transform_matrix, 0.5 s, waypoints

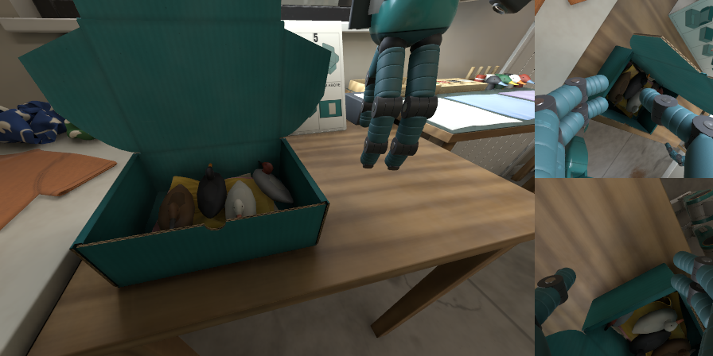R 370 -188 143, -4 -7 -100, -89 45 0, 90, tips 0 -54 145, 12 53 147, -12 53 147. L 402 225 254, 34 -37 -87, 53 -69 50, 28, tips 0 23 145, 12 -22 147, -12 -22 147. Base. Head -12 38. Camera 189 -18 237, 77 -16 -61, -21 -98 0
right matrix: -0.453 -0.891 -0.036 0.370 -0.888 0.454 -0.072 -0.188 0.081 -0.001 -0.997 0.143; gripper: 0.090; thumb: 0.000 -0.054 0.145; index: 0.012 0.053 0.147; middle: -0.012 0.053 0.147
left matrix: 0.780 0.527 0.337 0.402 0.624 -0.687 -0.372 0.225 0.035 0.500 -0.865 0.254; gripper: 0.028; thumb: 0.000 0.023 0.145; index: 0.012 -0.022 0.147; middle: -0.012 -0.022 0.147
base: 0.000 0.000 0.000
head: -0.210 0.662

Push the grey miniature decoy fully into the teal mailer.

right matrix: -0.294 -0.955 -0.030 0.360 -0.951 0.296 -0.095 -0.168 0.100 0.001 -0.995 0.137; gripper: 0.112; thumb: 0.000 -0.065 0.146; index: 0.012 0.064 0.147; middle: -0.012 0.064 0.147
left matrix: 0.657 0.699 0.281 0.416 0.720 -0.473 -0.507 0.218 -0.222 0.536 -0.815 0.274; gripper: 0.015; thumb: 0.000 0.016 0.145; index: 0.012 -0.015 0.147; middle: -0.012 -0.015 0.146
